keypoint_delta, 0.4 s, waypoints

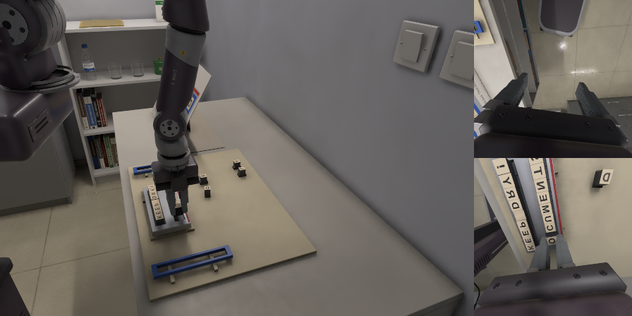R -131 499 608, -1 100 0, 93 1 36, 17. L -555 350 864, 0 100 0, -100 0 -9, 94. Base. Camera 1381, 1 51 86, 100 -2 0

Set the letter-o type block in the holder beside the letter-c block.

R499508500506501503497501499 L500500500500500500500500500 B500500500
